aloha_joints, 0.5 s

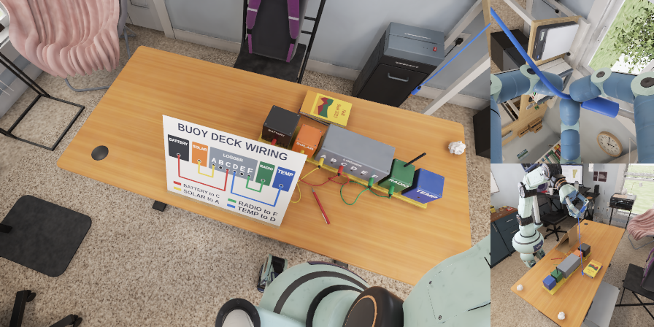R joints 17 25 44 2 55 0, 698 -199 715, 75 -22 -63, 60 -18 78, 8, tips 0 -18 133, 8 2 128, -9 3 128. Torso joints 308. Base. Head 17 66. Camera 27 228 817, 38 12 -92, 30 -96 0
[0.293, 0.437, 0.763, 0.029, 0.958, 0.007, 0.05, 0.000, -0.018, 0.133, 0.008, 0.002, 0.128, -0.009, 0.003, 0.128, 0.308, 0.000, 0.000, 0.000, 0.300, 1.157]

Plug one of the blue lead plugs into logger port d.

[0.421, 0.309, 0.824, 0.021, 1.237, 0.033, 0.05, 0.000, -0.018, 0.133, -0.009, 0.003, 0.116, 0.007, 0.001, 0.116, 0.308, 0.000, 0.000, 0.000, 0.301, 1.157]
